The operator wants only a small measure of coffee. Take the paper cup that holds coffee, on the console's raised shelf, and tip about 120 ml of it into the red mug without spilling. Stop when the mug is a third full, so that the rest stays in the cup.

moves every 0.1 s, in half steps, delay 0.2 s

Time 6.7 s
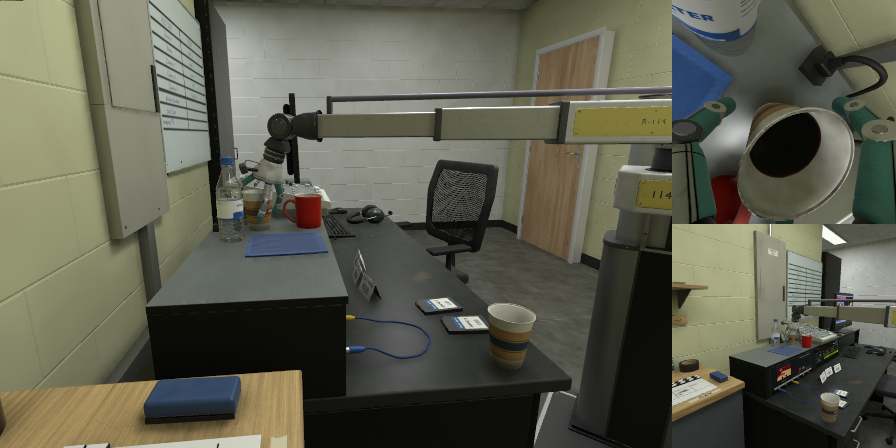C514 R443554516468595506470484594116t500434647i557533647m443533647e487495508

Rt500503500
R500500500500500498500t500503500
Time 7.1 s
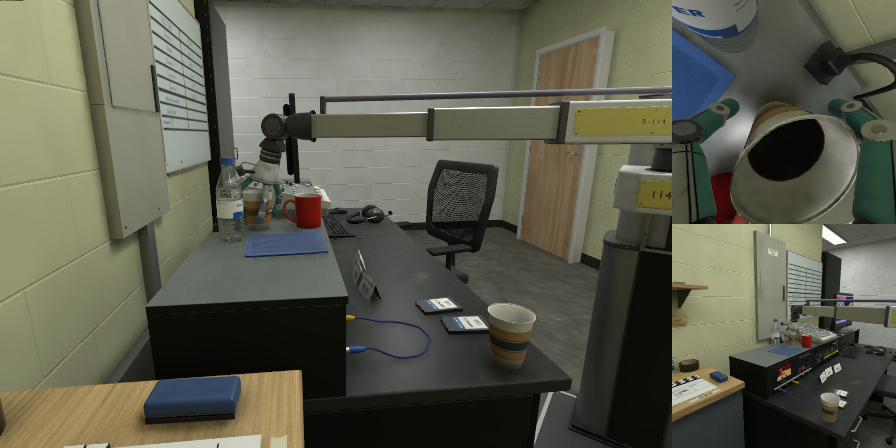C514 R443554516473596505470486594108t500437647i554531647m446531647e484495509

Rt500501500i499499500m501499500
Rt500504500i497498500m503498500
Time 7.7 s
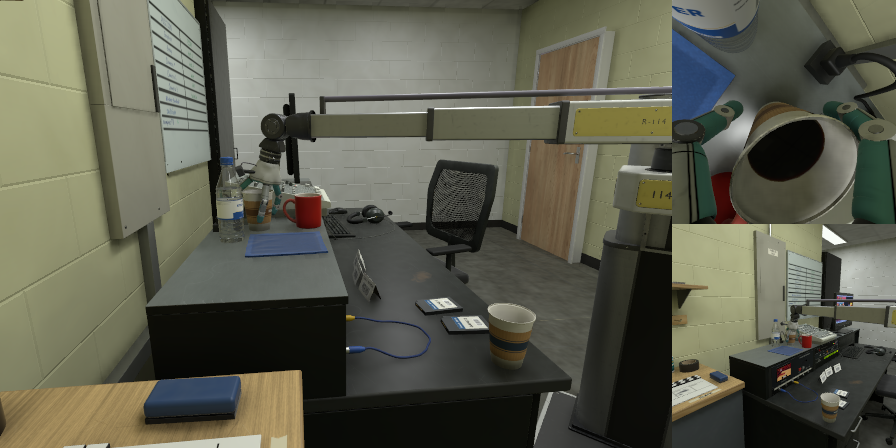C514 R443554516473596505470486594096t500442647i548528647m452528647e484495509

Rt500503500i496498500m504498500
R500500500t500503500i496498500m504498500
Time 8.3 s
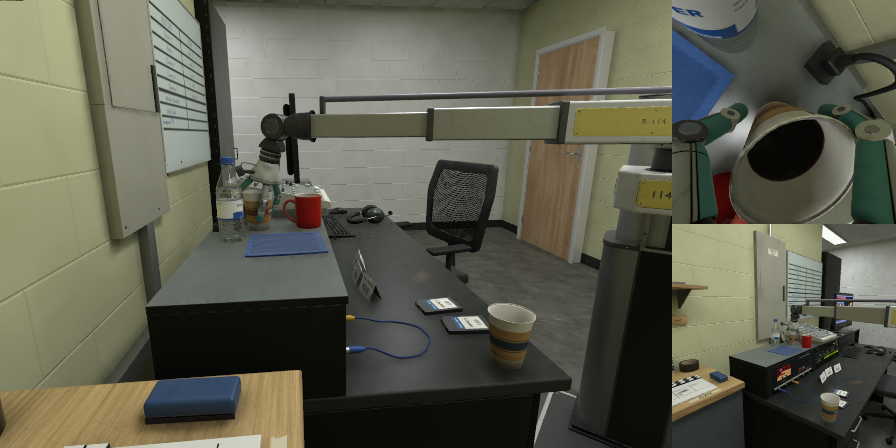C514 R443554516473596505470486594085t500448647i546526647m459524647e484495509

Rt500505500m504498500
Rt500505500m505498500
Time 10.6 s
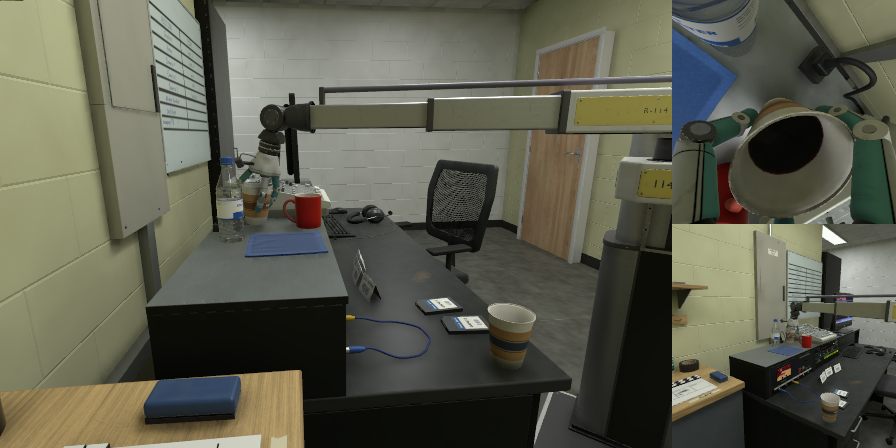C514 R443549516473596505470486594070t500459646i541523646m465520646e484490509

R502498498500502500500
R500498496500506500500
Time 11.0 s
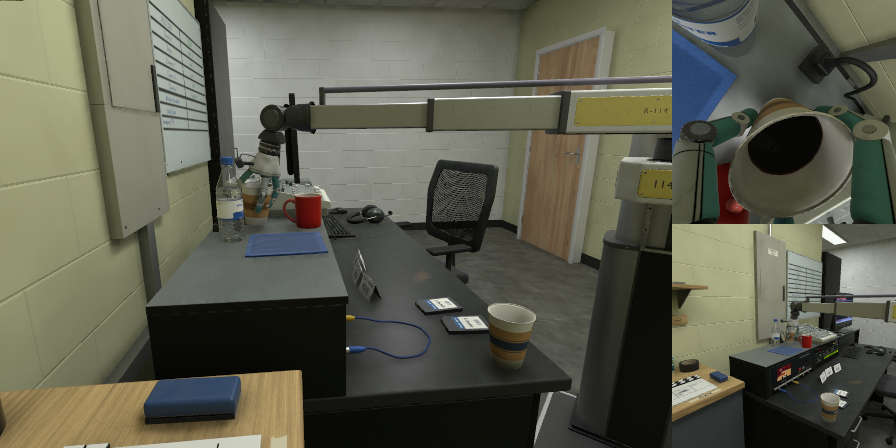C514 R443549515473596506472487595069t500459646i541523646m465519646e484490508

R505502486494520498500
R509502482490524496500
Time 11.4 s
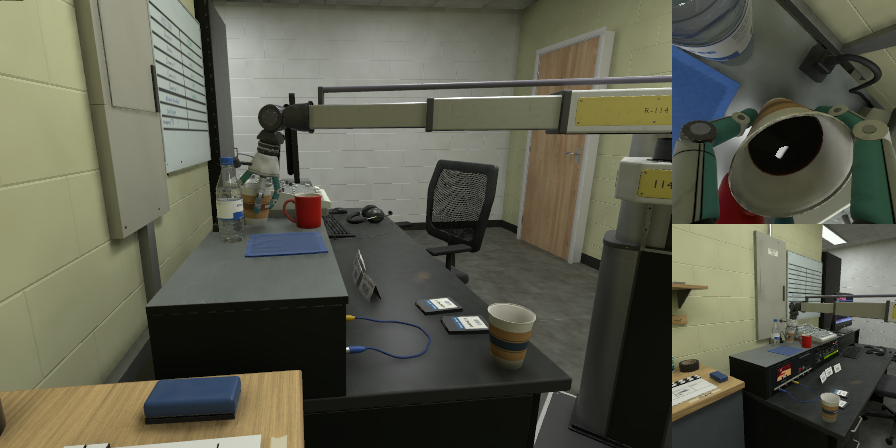C514 R444549512476597505485491598069t500459646i541523646m465519646e483490506

R513498477480530503500
R515496479478532505500
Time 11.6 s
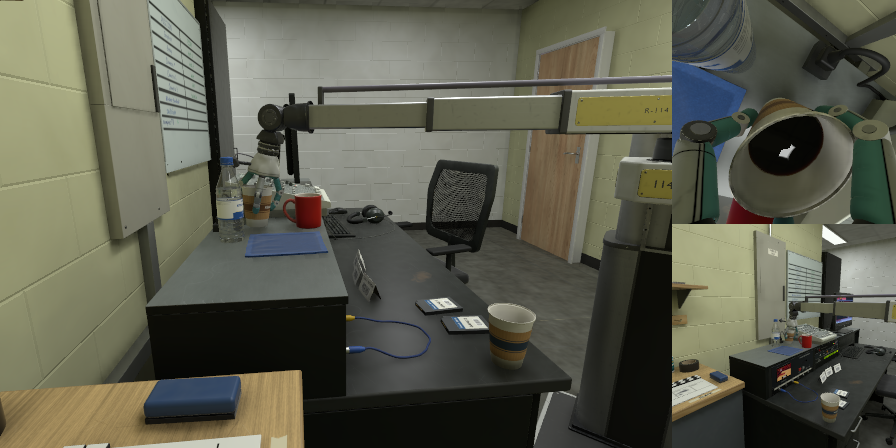C514 R445550510477597501496498600069t500459646i541523646m465519647e484490506

R517494483478532507500
R521492485478530509500
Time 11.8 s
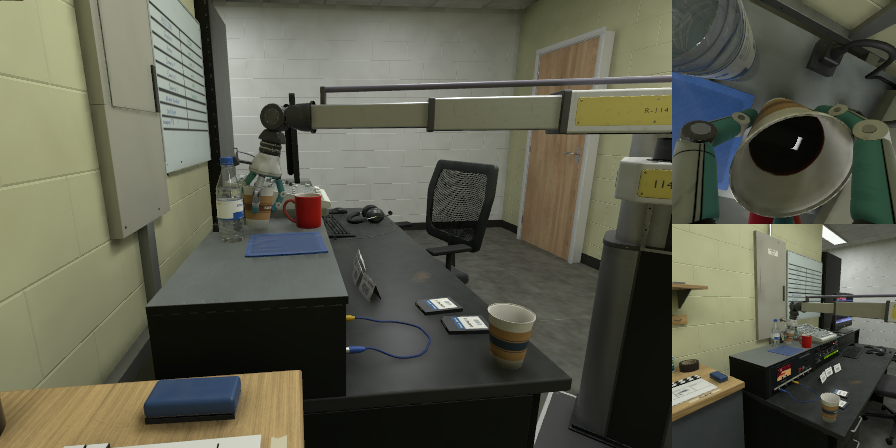C514 R446549507475597496508506599069t500459646i541522646m465519647e486490506

R530488487478530511500
R534486491478530511500
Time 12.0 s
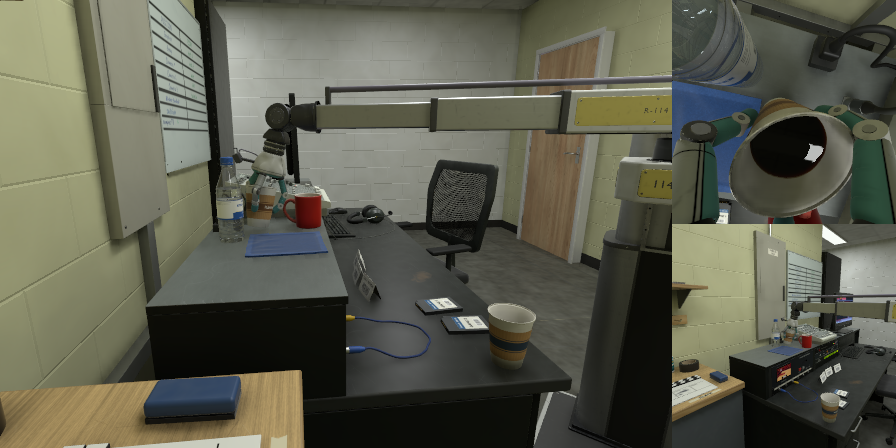C514 R448548506472596492519514597069t500459646i541523646m465519647e490490507

R536486495480528511500
R536484497480524513500t500509499i492497500m510495498
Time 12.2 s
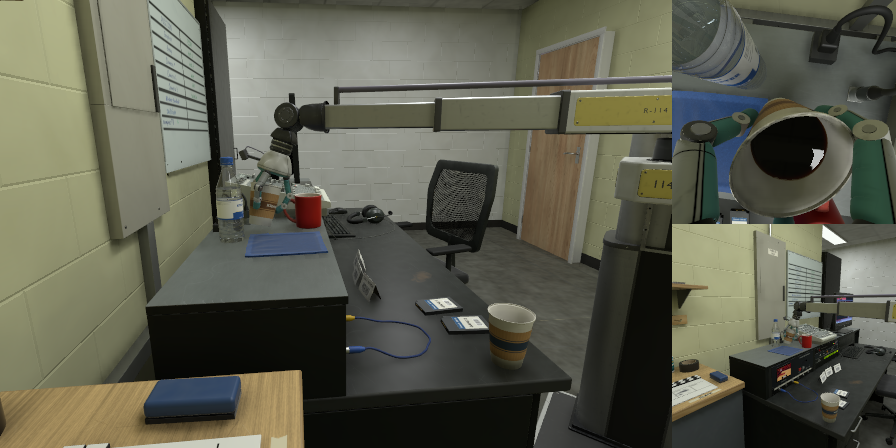C514 R452547504467593487529523593069t500459646i541523646m465519647e497490508

R536484499482522513500
R534486503486520511500
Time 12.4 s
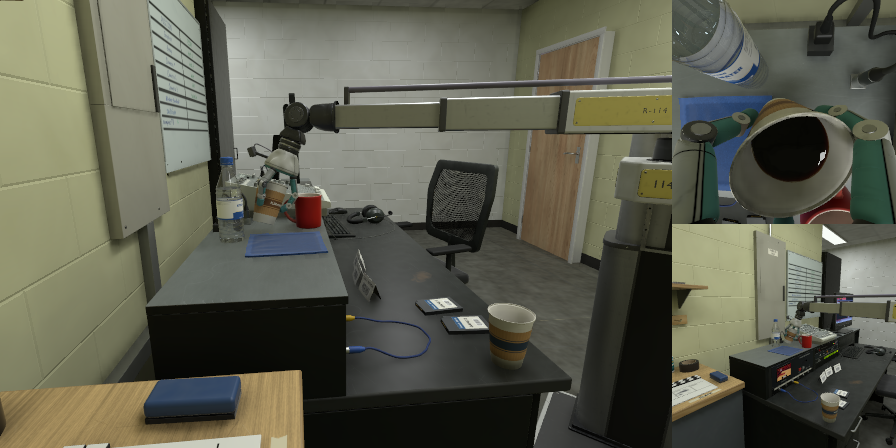C514 R455546504461591484537531588068t500460647i540523646m465520647e504490509

R528488503490514508500i493495499m511493498
R524490503492510506500
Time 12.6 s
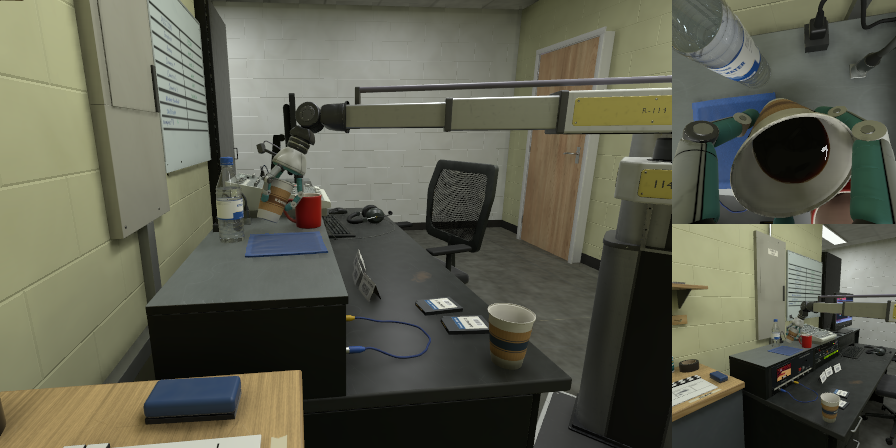C514 R459544504456588483542537583068t500461647i539523647m465520647e510490510

R518492501494508504500
R510494502
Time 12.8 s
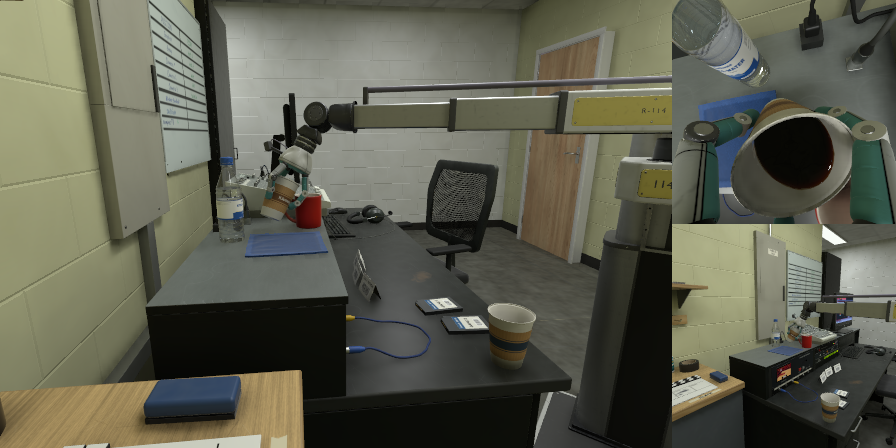C514 R462543505453586482545541579067t500461647i540523646m466520647e515490511

R504498502500502502500t500509498i492496499
hold
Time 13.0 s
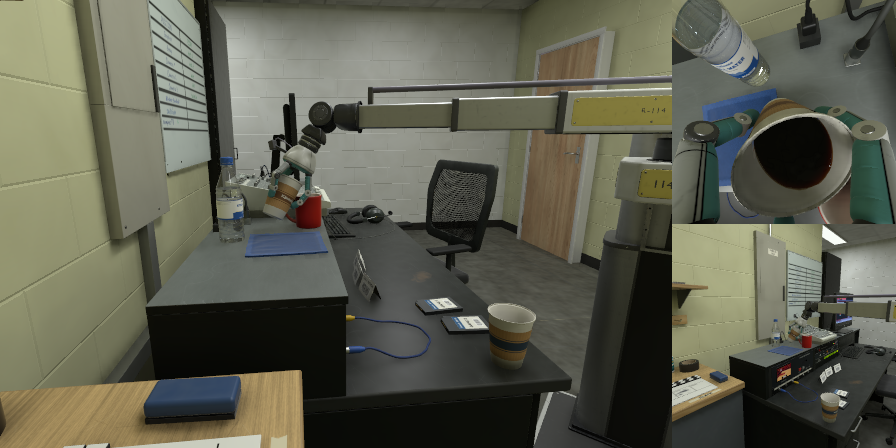C514 R463542505452586482546542578067t500461647i540523646m466520647e516489511

hold
hold
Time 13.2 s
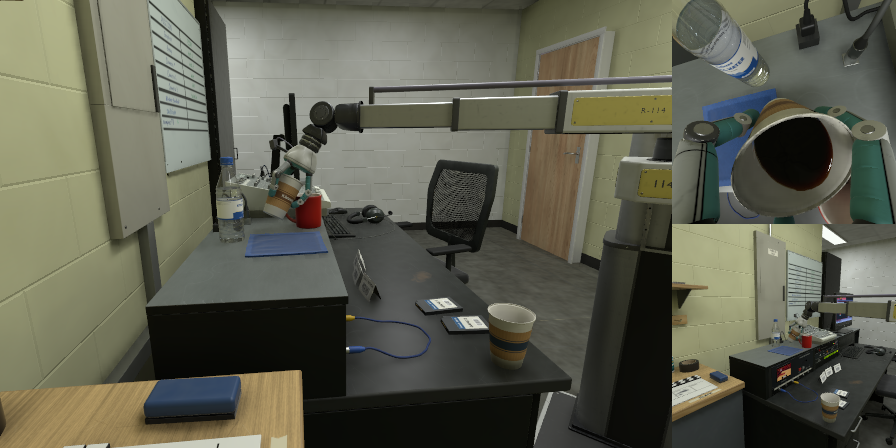C514 R463542505451586482546542578067t500461647i539523646m466520647e517490511

hold
hold
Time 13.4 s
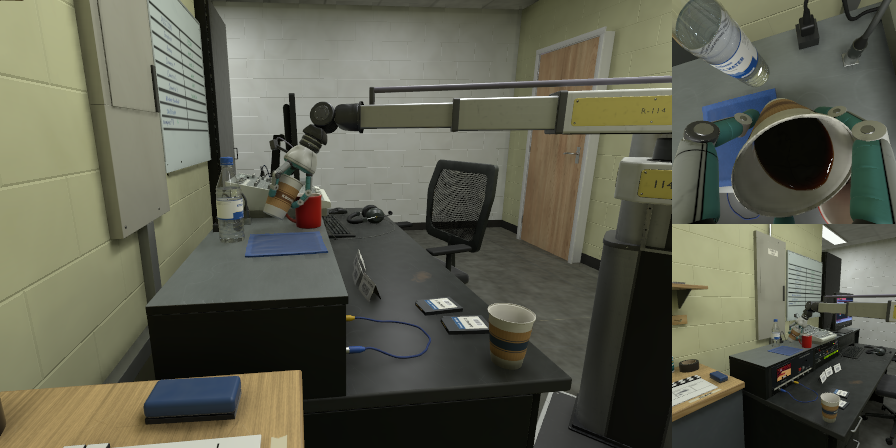C514 R463542505451586482546542578067t500461647i539523646m466520647e517490511

hold
hold
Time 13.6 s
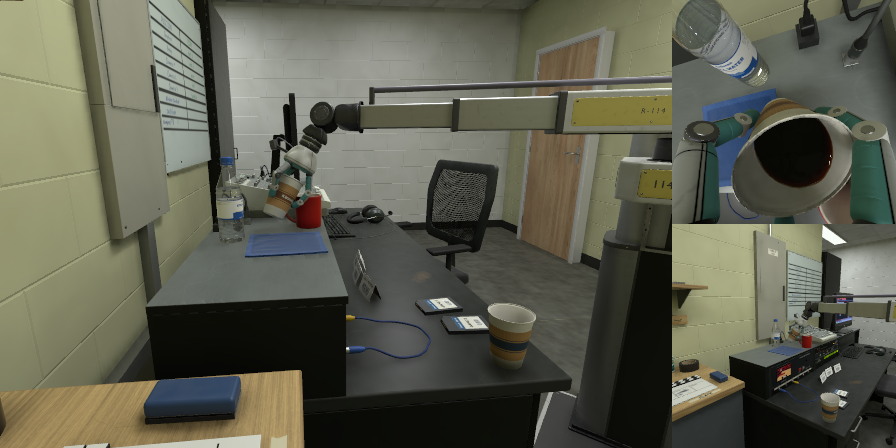C514 R463542505451586482546542578067t500461647i539523646m466520647e517490511

hold
hold
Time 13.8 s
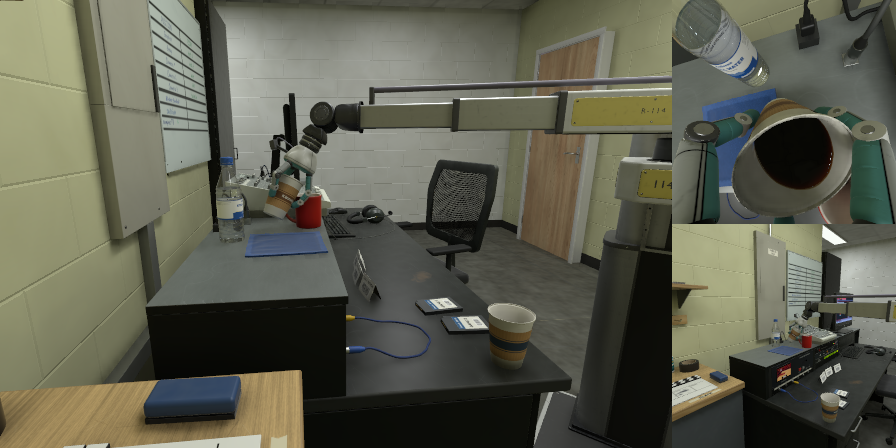C514 R463542505451586482546542578067t500461647i539523646m466520647e517490511

hold
hold
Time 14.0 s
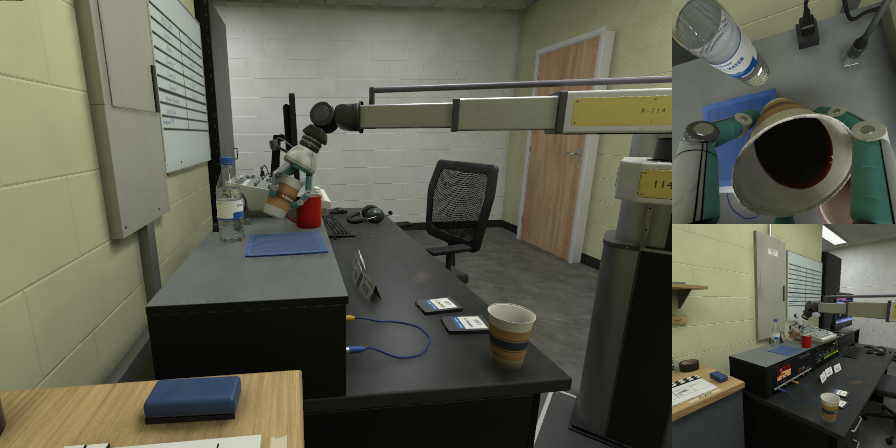C514 R463542505452586482546542578067t500461647i539523646m466520647e517490511

hold
R502498500498500500500
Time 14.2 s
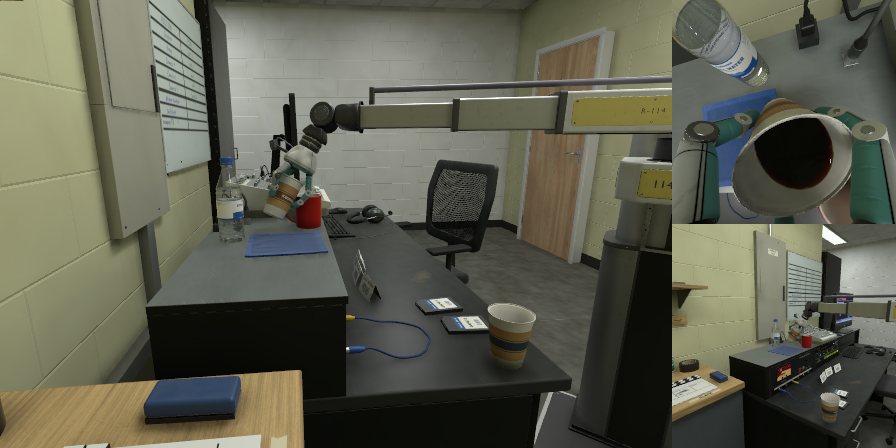C514 R463542505452586482546542578067t500461647i539523646m466520647e517490511

R504496502496500502500
R506494504494498502500
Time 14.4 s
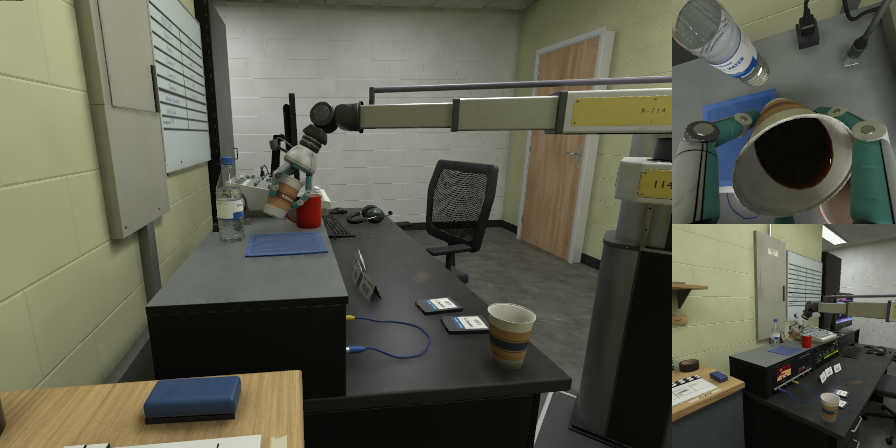C514 R463542505451585481546543578067t500461647i539523646m466520647e517490511

R506492504492498504500
R506490506490498504500
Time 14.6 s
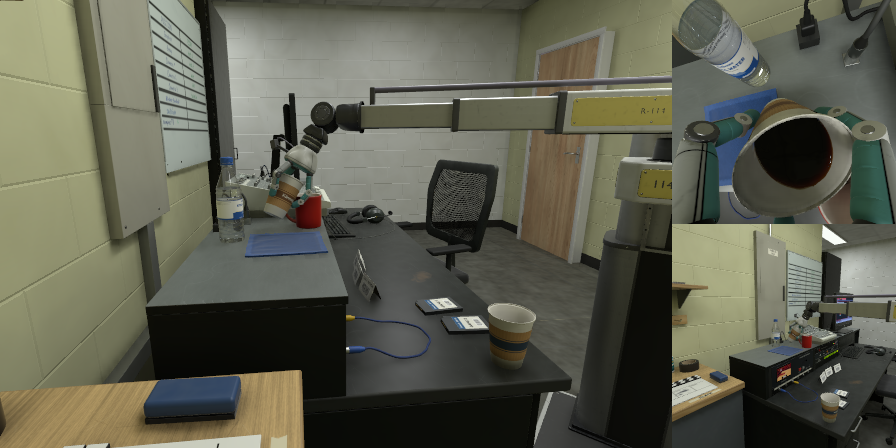C514 R463542505451585479545545577067t500461647i539523646m466520647e518490512

R508488506490498506500
R508486506490498506500
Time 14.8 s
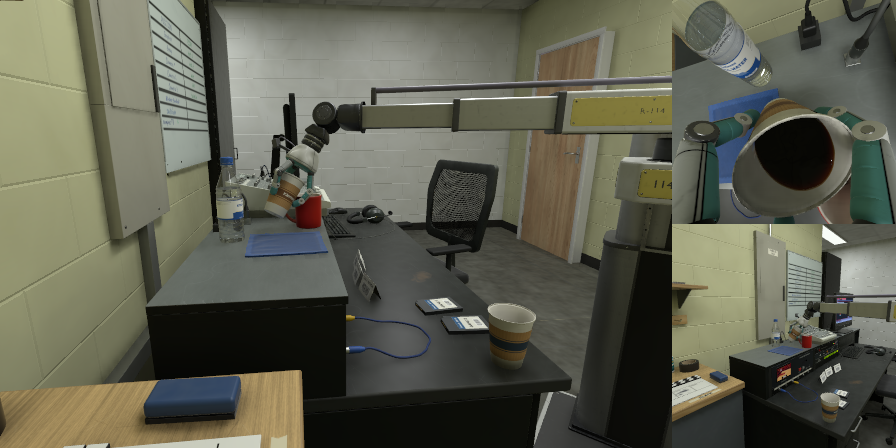C514 R464540506449583475543549576067t500461647i539523646m466520647e519490515

R508486506490498506500
R508486508492500506500
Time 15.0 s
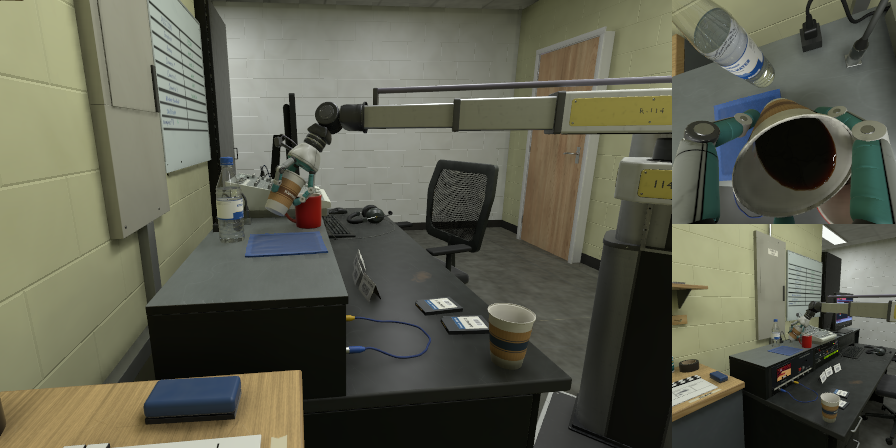C514 R465539506448581473542552574067t500461647i539523646m466520647e521490517

R508486508492500506500
R506486504492500508500
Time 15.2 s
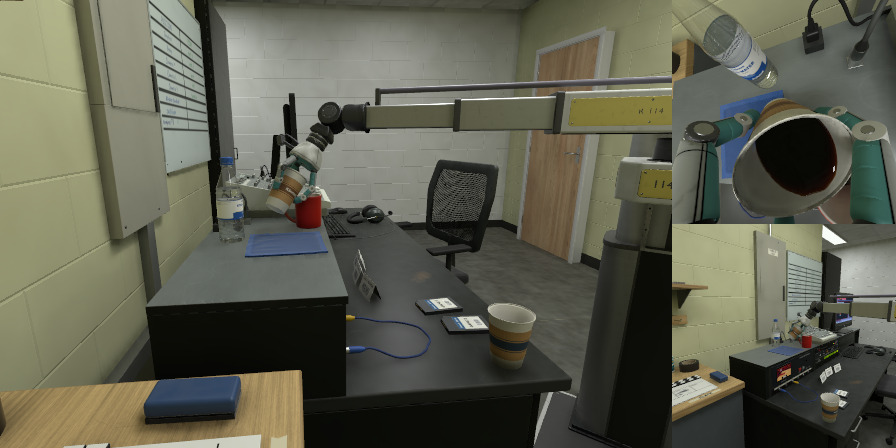C514 R465538507446579470540555573067t500461647i539523646m466520647e523489519

R504488504492500508500
R504488504492500506500
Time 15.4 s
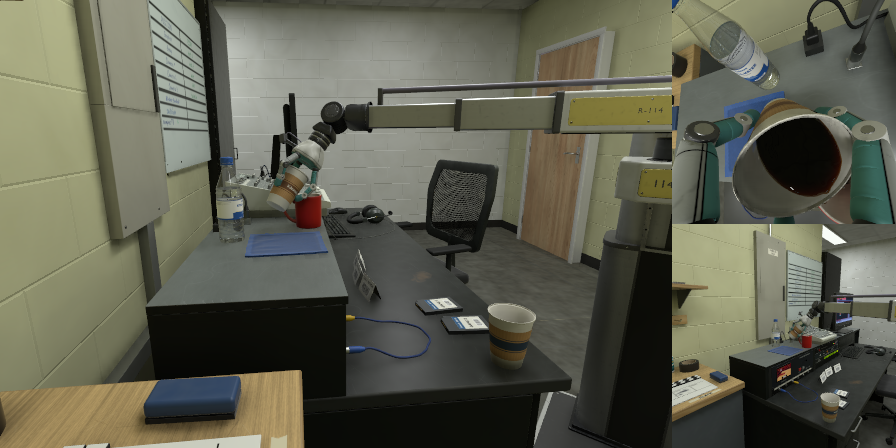C514 R466536507443576467538559571067t500461647i539523646m466520647e524490521

R504488504494500506500
R504488504494500506500
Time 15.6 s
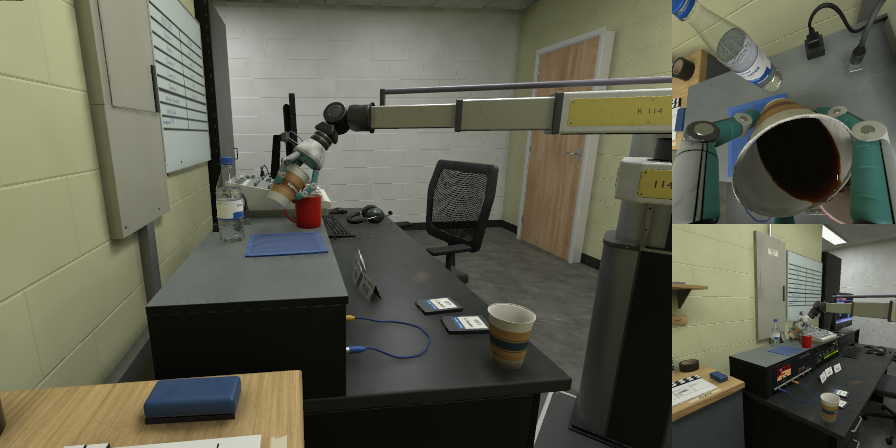C514 R466535507442574466537562569067t500461647i539523646m466520647e526490522

R504488502494500504500
R502490502494500504500
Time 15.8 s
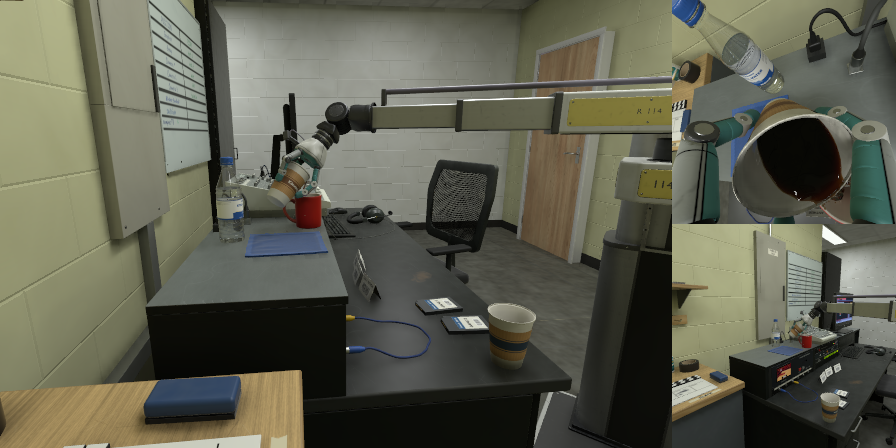C514 R467534508440572464536564568067t500461647i539523646m466520647e527490523

R502490502496500504500
R502490500496500504500
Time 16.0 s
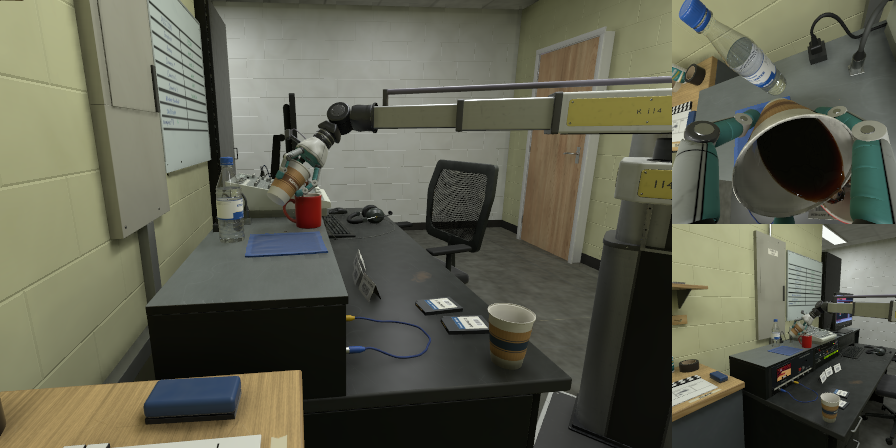C514 R467533508439570463535566567067t500461647i539523646m466520647e528490524

R500490500496500504500
R500488500496500504500
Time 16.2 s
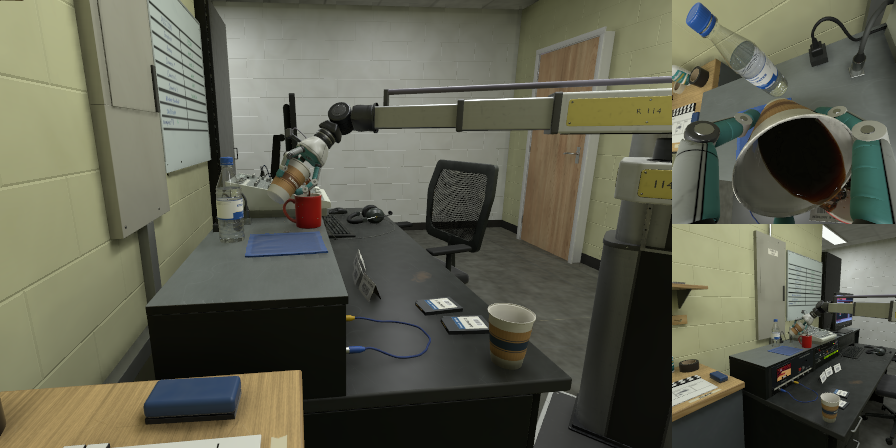C514 R467532508438568461534568566067t500461647i539523646m466520647e528490525

R500488500494500504500
R502490500494500504500
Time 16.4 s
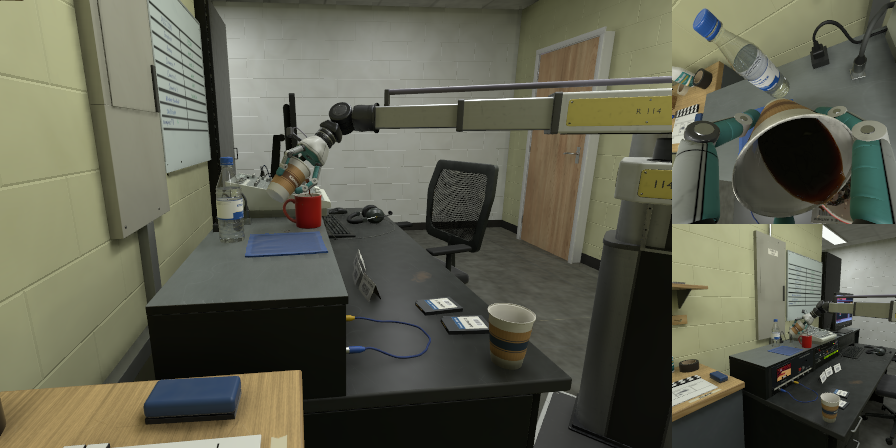C514 R467531508437567461533569565067t500461647i539523646m466520647e529489525

R500492500496500506500
R500492500496500504500
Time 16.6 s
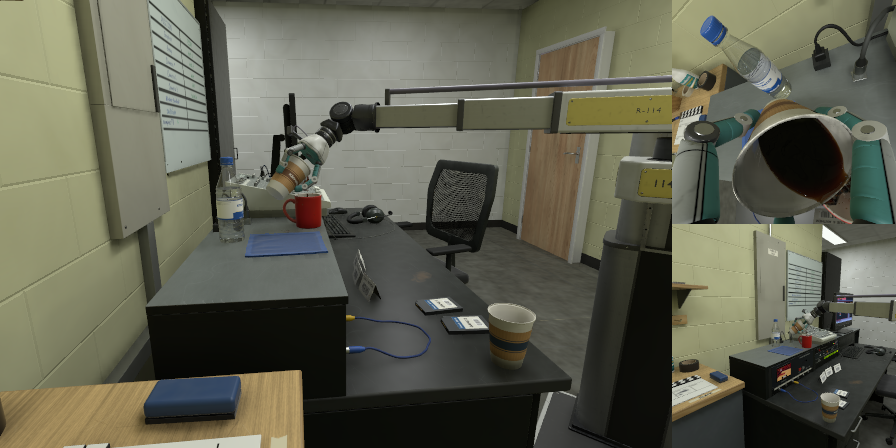C514 R467530508436565459531571563067t500461647i539523646m466520647e529489526

R500490500496500504500
R500490500496500504500
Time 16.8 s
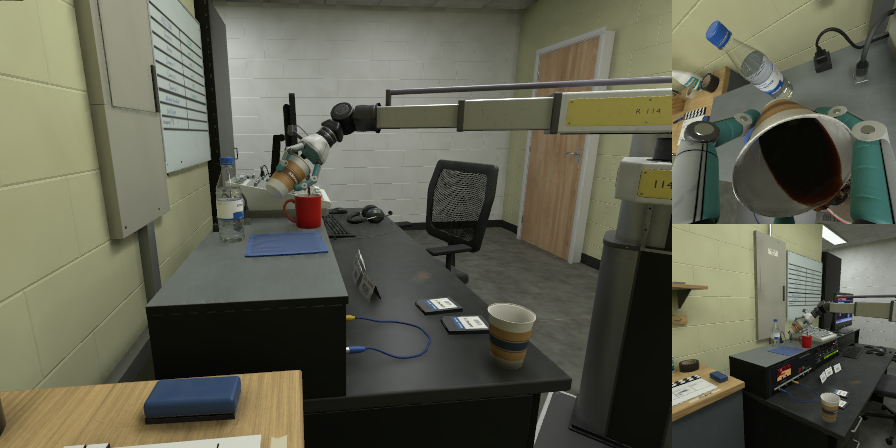C514 R466529508435564458531572562067t500461647i539523646m466520647e530490526

R502490500496500504500
R502492500496500504500
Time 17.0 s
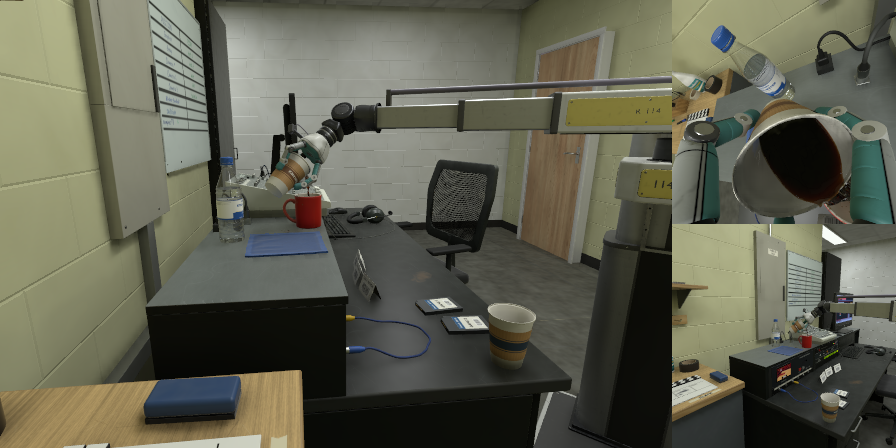C514 R466528508434562457529574561067t500461647i539523646m466520647e530490527

R500492500496500504500
R500492500496500504500
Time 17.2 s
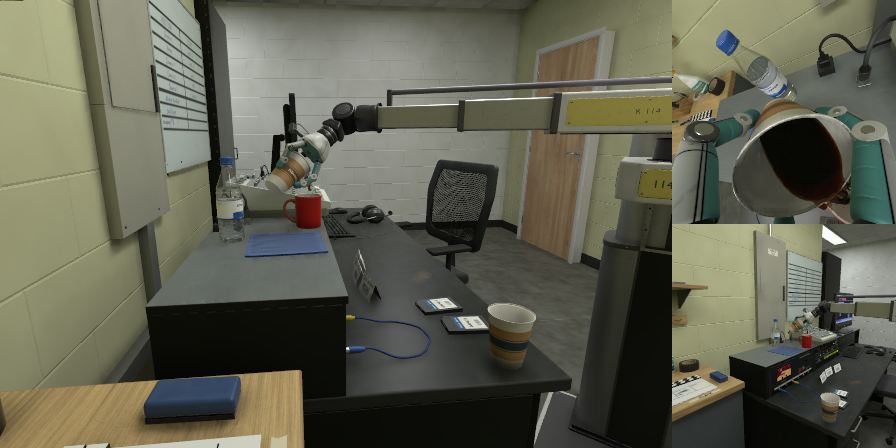C514 R466527508433560456528575560067t500462647i539523646m466520647e531490527

R500492500496500504500
R502492500496500504500
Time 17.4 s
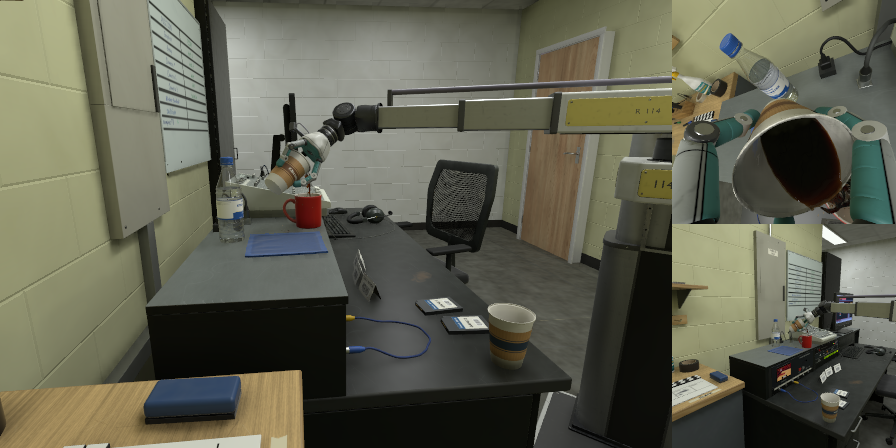C514 R466526508432559456527576559067t500462647i539523646m466520647e531490527

R500492498496500504500
R500490498496500504500
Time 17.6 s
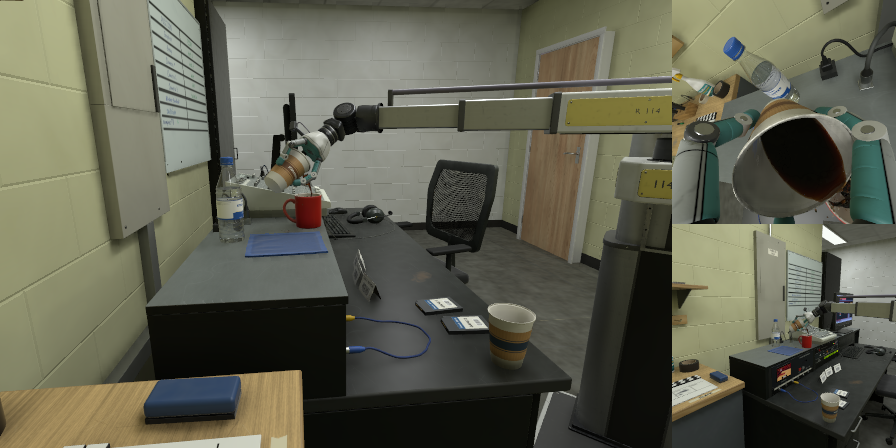C514 R466525508432557455526577558067t500462647i539523646m466520647e532490528

R500492500496500504500
R502492500496500504500
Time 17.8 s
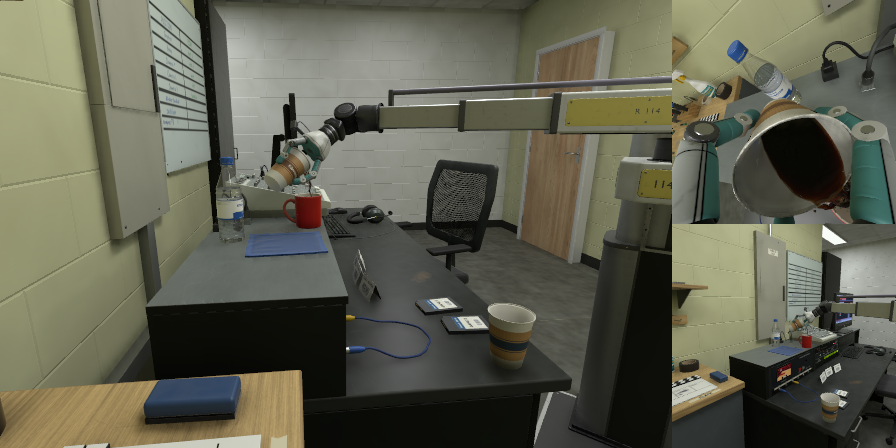C514 R466524507431556454525578557067t500462647i539523646m466520647e532490528

R500492500496500504500
R500492500496500504500
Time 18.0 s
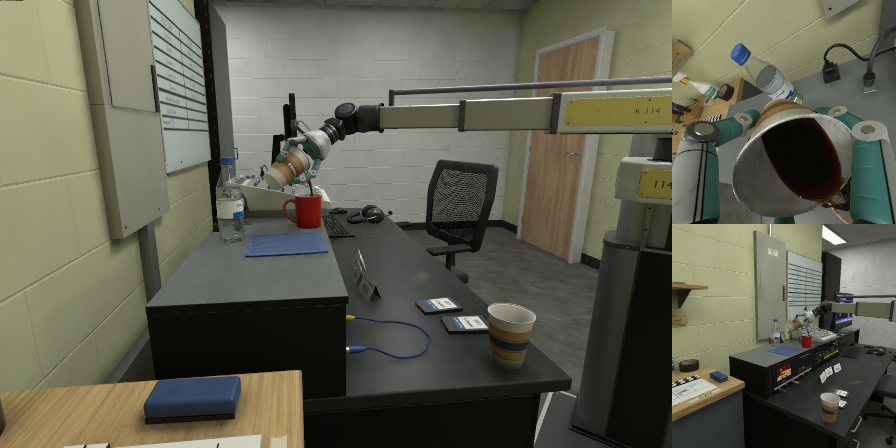C514 R466523508430555454525579556067t500462647i539523646m466520647e532490528

R500492500496500504500
R500492498496500504500
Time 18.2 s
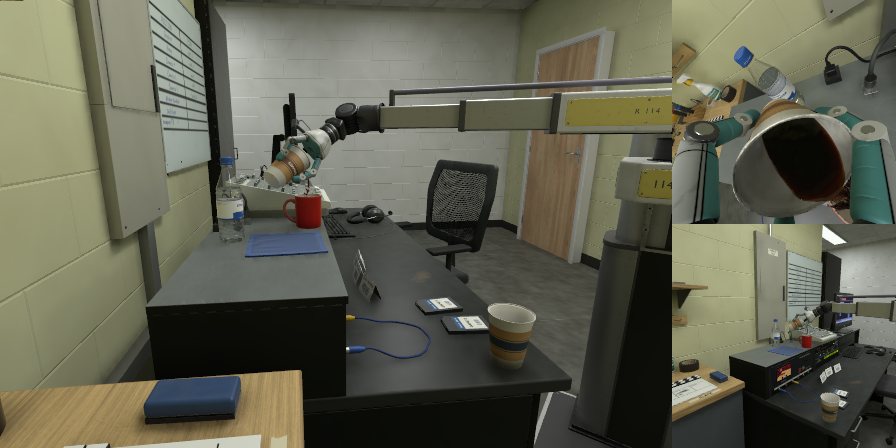C514 R466522508430553453524580555066t500462647i539523646m466520647e533490529

R500492498496500504500
R500492500496500504500
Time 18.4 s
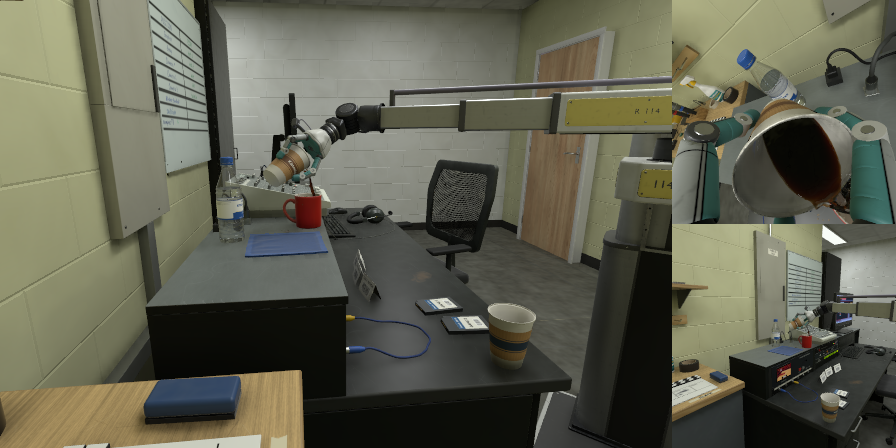C514 R466521507429552452523581554066t500462647i539523646m466520647e533490529

R502492500496500504500
R502492500496500502500
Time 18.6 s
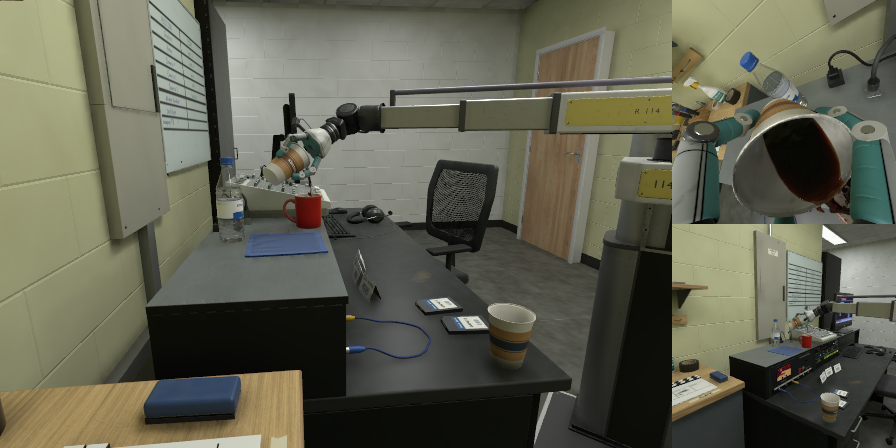C514 R466521507428550452522582553066t500462647i539523646m466520647e533490529

R500492500496500502500
hold
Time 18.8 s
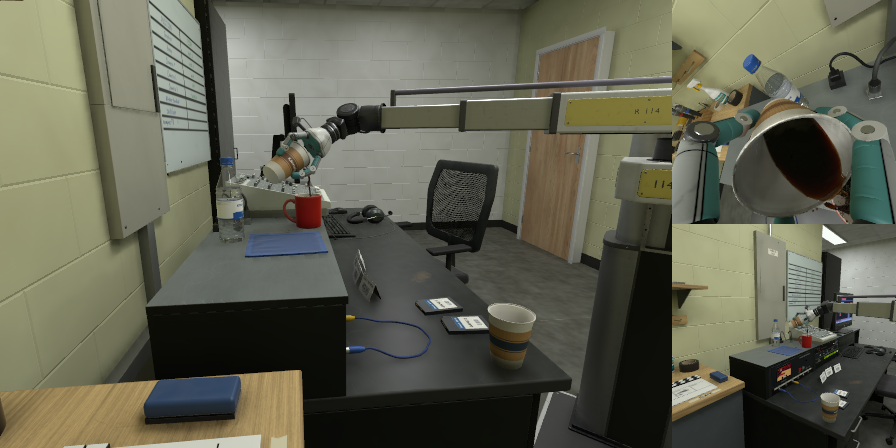C514 R466520507428549451521583552066t500462647i539523646m466520647e534490530

hold
R502502500502500500500
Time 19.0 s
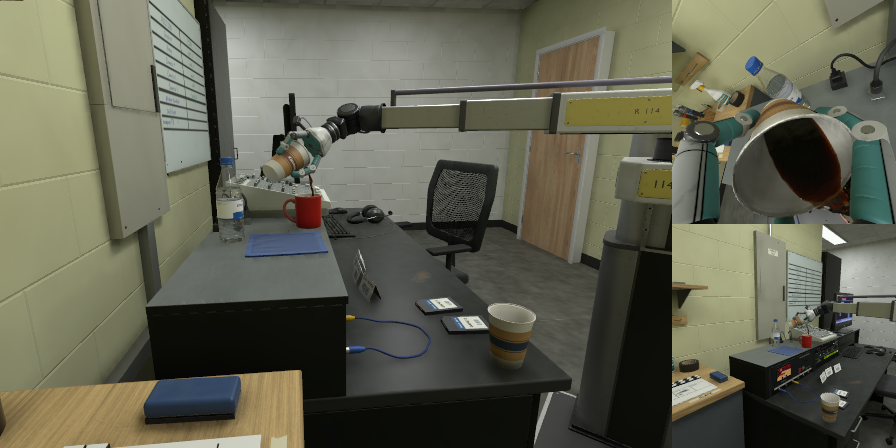C514 R466519507428548450520584551066t500462647i539523646m466520647e534490530

R502508500504500498500
R500516500506500494500
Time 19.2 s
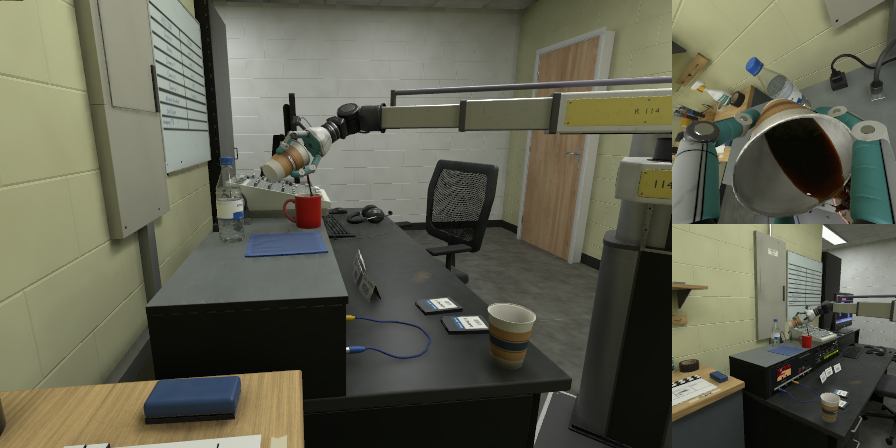C514 R466519507428548451520583552066t500462647i539523646m466520647e534490530

R500524500510500490500
R500530500514500487500
